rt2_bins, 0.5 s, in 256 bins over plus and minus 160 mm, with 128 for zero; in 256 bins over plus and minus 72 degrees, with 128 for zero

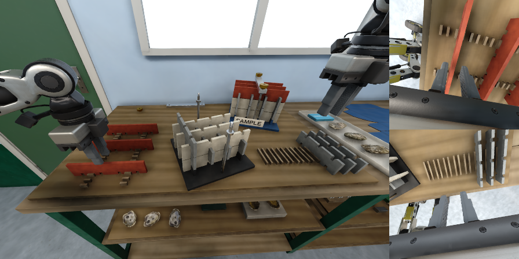R 471 -272 1063, 0 1 -100, 26 -97 -1, 24. L 331 314 942, 0 0 -100, 98 22 0, 24. Base. Head 10 36. Camera 126 15 1212, 80 14 -58, 17 -99 0

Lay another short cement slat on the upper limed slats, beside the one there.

0 144 70 60 129 128 124 198 128 128 128 128 128 128 200 128 128 128 128 128
